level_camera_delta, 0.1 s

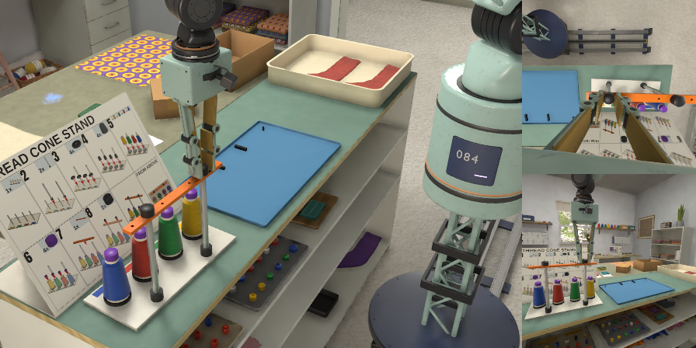R -118 676 1092, 0 100 0, -62 0 -79, 27. Base. Camera 931, 0 54 84, 100 -1 0

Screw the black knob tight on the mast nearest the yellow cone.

R500500500500543500492 B500500500
